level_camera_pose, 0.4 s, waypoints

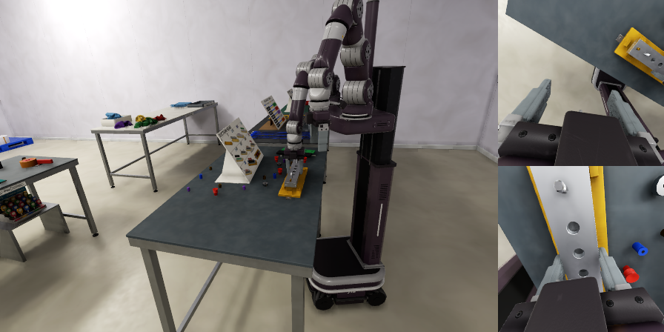R 195 511 1194, 1 100 1, -95 0 30, 54. L 230 280 892, 0 100 0, -3 0 100, 94. Base. Camera 569, -3 36 93, 100 7 0
R549628548501600501405500530054 L558570473500600500497500600094 B500500500

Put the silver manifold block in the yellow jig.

R549629548500600500405500531044
